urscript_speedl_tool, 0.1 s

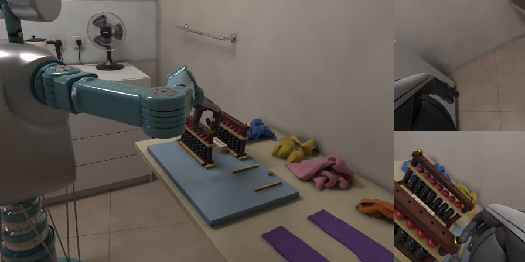R 52 422 958, 2 100 2, 88 -2 48, 14, tips 17 26 106, 17 67 109, 6 44 74. L -642 561 1307, -8 99 -11, -60 -14 -79, 96, tips 15 12 123, 21 -106 124, 4 -106 125. Base. Camera 1385, 2 40 92, 100 -4 0

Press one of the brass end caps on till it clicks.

speedl(in_tool([-0.021, 0.029, -0.060, 0.00, 0.00, 0.00]), a=5) # right
rq_move(206) # right
set_thumb([0.000, 0.000, 0.000]) # right
set_index([0.001, 0.009, -0.005]) # right
set_middle([0.000, 0.000, 0.000]) # right
speedl(in_tool([0.000, 0.000, 0.000, 0.00, 0.00, 0.00]), a=5) # left
rq_move(0) # left
set_thumb([0.000, 0.000, 0.000]) # left
set_index([0.000, 0.000, 0.000]) # left
set_middle([0.000, 0.000, 0.000]) # left
set_base([0.000, 0.000, 0.00])
